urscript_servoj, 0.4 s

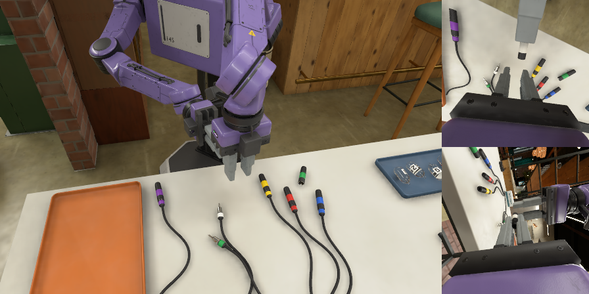R joints 72 -15 91 72 -27 33 -7, 479 371 74, 52 86 0, 0 0 100, 13. L joints 147 2 -29 84 38 -79 46, 523 434 82, 0 0 -100, -83 56 0, 25. Torso joints 604. Camera 898 625 524, -63 -39 -67, -54 84 1
servoj([1.2569, -0.2700, 1.5801, 1.2531, -0.4764, 0.5713, -0.1289]) # right
rq_move(221) # right
servoj([2.5601, 0.0318, -0.5142, 1.4584, 0.6668, -1.3812, 0.8012]) # left
rq_move(188) # left
set_torso([0.604])

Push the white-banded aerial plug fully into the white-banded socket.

servoj([1.2562, -0.2704, 1.5804, 1.2531, -0.4780, 0.5716, -0.1286]) # right
rq_move(255) # right
servoj([2.3054, 0.1649, -0.4194, 1.0621, 0.6409, -1.4918, 0.6807]) # left
rq_move(192) # left
